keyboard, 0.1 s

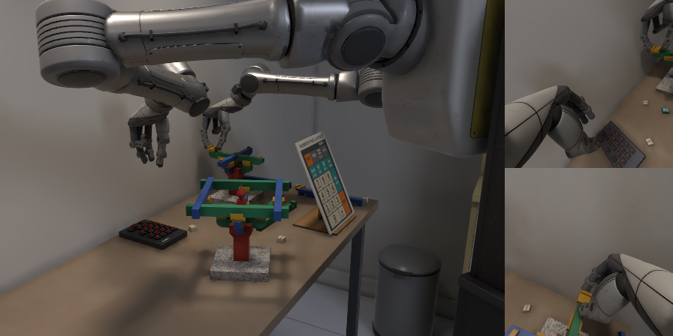R -116 345 1379, -13 97 -20, -85 -1 53, 21, tips 15 29 135, 25 66 136, 7 67 136, -11 47 60. L -230 306 1086, 1 100 0, 70 0 -71, 34, tips 14 -25 134, 26 -76 135, 7 -76 135, -11 -44 71. Base. Camera 1288, 0 29 96, 100 0 0

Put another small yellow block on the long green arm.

L> z13
